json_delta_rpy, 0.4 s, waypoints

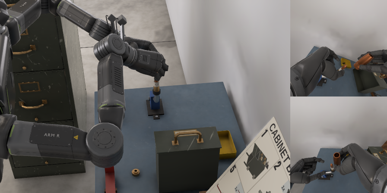R 546 73 276, 20 57 -80, 95 -32 1, 20, tips 15 29 124, 20 64 125, 4 64 125, -12 59 122, -28 61 110. L 547 146 228, 25 -87 -42, -96 -28 1, 21, tips 15 -22 124, 15 -72 125, 7 -42 70, -10 -40 62, -21 -39 56. Base. Camera 355 -1179 1185, 10 77 -63, 99 -15 -3

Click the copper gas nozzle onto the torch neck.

{"right": {"position": {"x": 13.1, "y": 32.0, "z": -16.1}, "rotation": {"roll": 0.2, "pitch": -0.3, "yaw": -0.1}, "grip": 0.05, "thumb": {"thumb_x": 1.5, "thumb_y": 15.9, "thumb_z": -4.8}, "index": {"index_x": -0.5, "index_y": -10.4, "index_z": -3.1}, "middle": {"middle_x": 0.8, "middle_y": -4.8, "middle_z": -1.9}, "ring": {"ring_x": 0.0, "ring_y": -0.1, "ring_z": 0.0}}, "left": {"position": {"x": -22.9, "y": 23.0, "z": 42.7}, "rotation": {"roll": 14.1, "pitch": 4.5, "yaw": 11.2}, "grip": 0.25, "thumb": {"thumb_x": 0.0, "thumb_y": 2.6, "thumb_z": -0.2}, "index": {"index_x": -0.1, "index_y": -2.2, "index_z": -0.2}, "middle": {"middle_x": 0.0, "middle_y": -1.0, "middle_z": 4.0}, "ring": {"ring_x": -0.1, "ring_y": -0.3, "ring_z": 3.2}, "little": {"little_x": 0.0, "little_y": 0.0, "little_z": 3.0}}, "base": {"forward": 0.0, "left": -0.1, "turn_left": 0.0}}
